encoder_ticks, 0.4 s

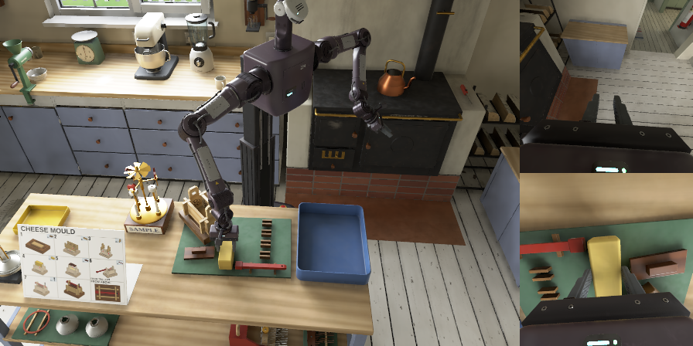R joints -3 84 -36 79 -49 1 -52, 317 -581 74, 0 0 -100, -73 -68 0, 55. L joints 21 88 -78 122 19 -63 -73, 410 446 178, 57 50 -65, 65 -76 -1, 26. Torso joints 888. Base. Camera 1194 -1201 1409, -55 52 -66, 70 72 -2
2009,3000,1642,2945,1486,2056,1454,55,2282,3049,1163,3433,2259,1337,1213,26,888,0,0,2048

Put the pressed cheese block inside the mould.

1978,3076,1634,3009,1521,2092,1504,45,2281,3051,1163,3433,2261,1338,1212,26,888,0,0,2048
